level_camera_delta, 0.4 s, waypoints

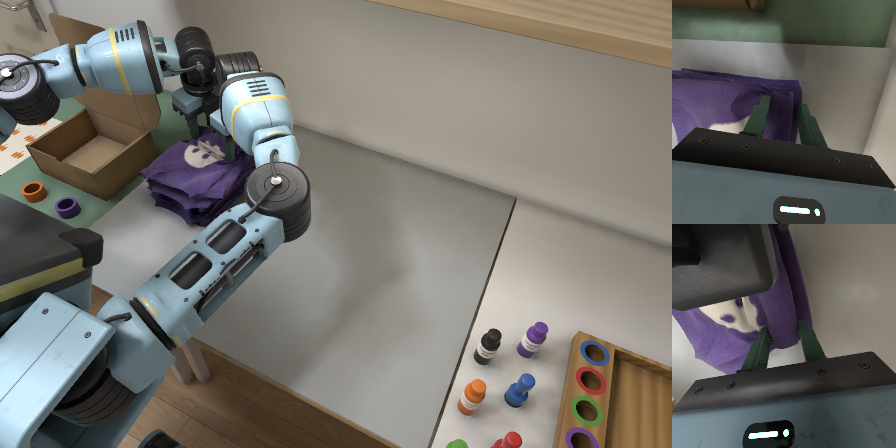R -208 645 808, -16 97 15, 61 -2 79, 39. L -299 641 877, -16 97 16, 63 -3 78, 39. Base. Camera 743, 1 74 67, 100 -2 0

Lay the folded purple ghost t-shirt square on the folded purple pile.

R506495509505501497519 L505495508505501495519
